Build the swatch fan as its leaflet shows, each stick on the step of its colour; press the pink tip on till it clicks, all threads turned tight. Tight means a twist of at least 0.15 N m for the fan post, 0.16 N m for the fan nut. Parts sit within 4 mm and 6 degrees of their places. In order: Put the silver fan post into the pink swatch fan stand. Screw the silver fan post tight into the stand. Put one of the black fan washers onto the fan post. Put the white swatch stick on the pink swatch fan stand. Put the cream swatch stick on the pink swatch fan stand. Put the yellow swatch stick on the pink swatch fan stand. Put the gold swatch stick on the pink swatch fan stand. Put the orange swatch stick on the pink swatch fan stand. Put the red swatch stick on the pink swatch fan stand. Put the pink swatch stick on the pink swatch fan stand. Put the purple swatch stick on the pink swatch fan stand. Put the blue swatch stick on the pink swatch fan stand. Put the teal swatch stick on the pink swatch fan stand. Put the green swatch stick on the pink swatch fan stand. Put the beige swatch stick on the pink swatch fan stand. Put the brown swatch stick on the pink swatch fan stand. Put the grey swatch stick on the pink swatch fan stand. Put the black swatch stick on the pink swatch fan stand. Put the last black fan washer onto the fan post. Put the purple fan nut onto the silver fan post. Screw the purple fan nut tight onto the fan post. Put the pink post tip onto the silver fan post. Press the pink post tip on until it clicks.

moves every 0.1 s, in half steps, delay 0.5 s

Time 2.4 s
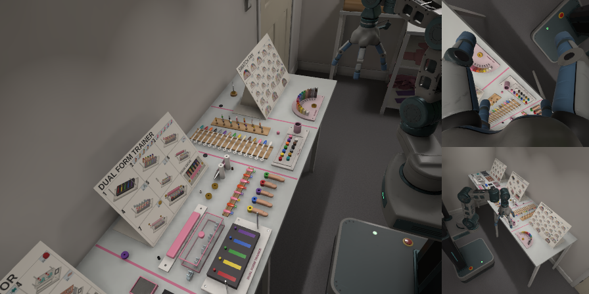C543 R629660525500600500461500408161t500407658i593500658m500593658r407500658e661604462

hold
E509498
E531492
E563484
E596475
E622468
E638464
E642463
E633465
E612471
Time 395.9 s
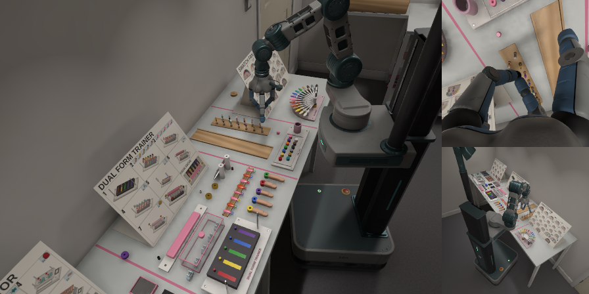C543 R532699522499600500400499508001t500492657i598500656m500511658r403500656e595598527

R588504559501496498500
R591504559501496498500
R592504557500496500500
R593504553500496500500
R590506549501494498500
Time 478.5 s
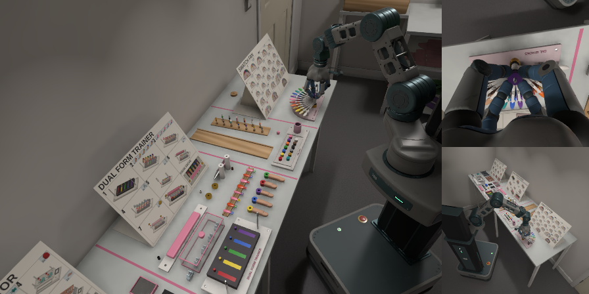C543 R600717562499600500402499483021t500479656i520500657m500519657r480500657e631614508

R500498500500512500500
R500498500500512500500
R500498500500510500500
R500498500500508500500
R500498500500506500500
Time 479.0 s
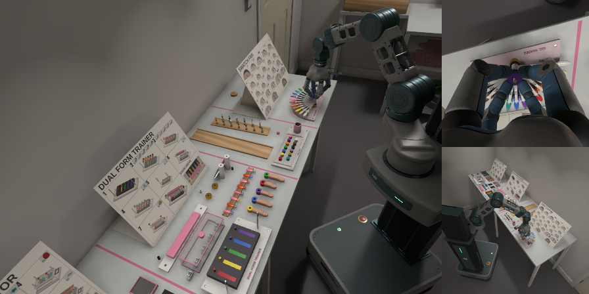C543 R600717562499600500400499494020t500480656i519500657m500518657r481500657e630614508

R500498500500506500500i483499492r517499492
Ri483499492r517499492
R500500500500504500500i483499492r517499492
R502500499500506500500i483499492r517499492
R502498499500506500500i483499491r517499491e506502499
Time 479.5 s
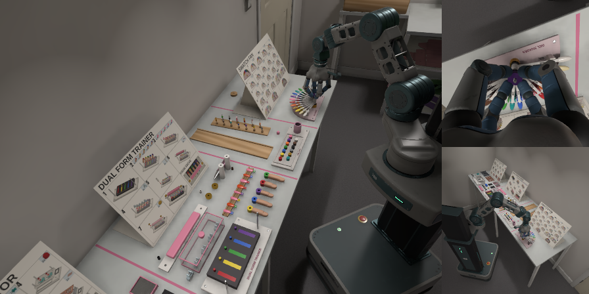C543 R600717562499600500400499502020t500480656i519500657m500518657r481500656e630614508

R500500500500506500500i483499491r517499491e506504499
R500500500500506500500i483499491r517499491
Ri483498491r517498491
R500498500500506500500i483498491r517498491
R500498500500506500500t500510496i483498491r517498491
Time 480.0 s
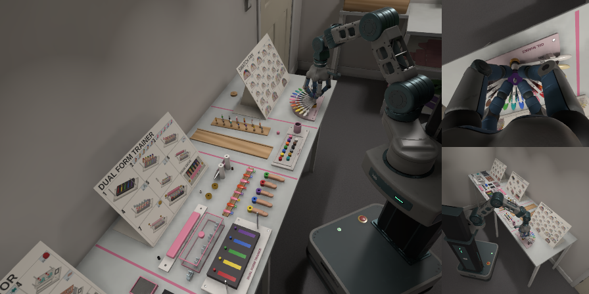C543 R600717562499600500400499505020t500480656i519500657m500518657r481500657e630614508

R500500500500506500500i483498491r517498491
R500500500500506500500i483498491r517498491
R500500500500506500500i483498491r517498491
R500500500500506500500i483498491r517498491
R500500500500506500500i483498491r517498491
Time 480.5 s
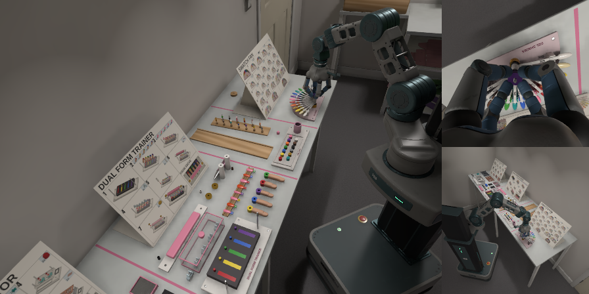C543 R600717562499600500400499509020t500480656i519500657m500518657r481500657e631614508

R500500500500506500500i483498491r517498491
Ri483498491r517498491
R500500500500506500500i483498491r517498491
R500500500500506500500i483498491r517498491
R500500500500506500500i483498491r517498491
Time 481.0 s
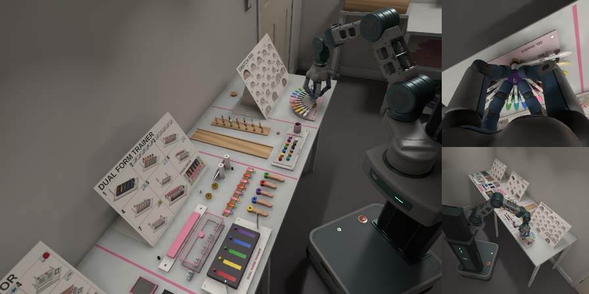C543 R600717562499600500401499512020t500480656i519500657m500518657r481500657e630614508

R500500500500506500500i483498491r517498491
R500500500500506500500i483498491r517498491
R500500500500500500500i483498491r517498491
Ri483498491r517498491
Ri483498491r517498491
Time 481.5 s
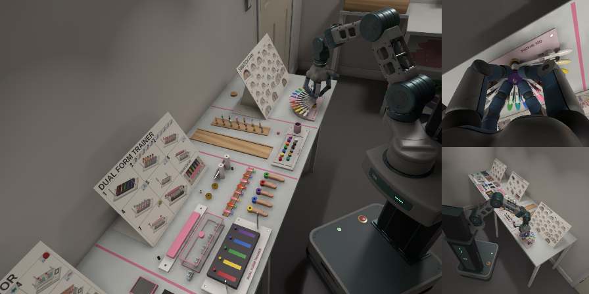C543 R600717562499600500401499516020t500480656i519500657m500518657r481500657e630614508

Ri483498491r517498491
Ri483498491r517498491
Rt500507497i488498494m500488494r512498494
Rt500502499i496499498m500496498r504499498
Rt500499500i501500500m500501500r499500500
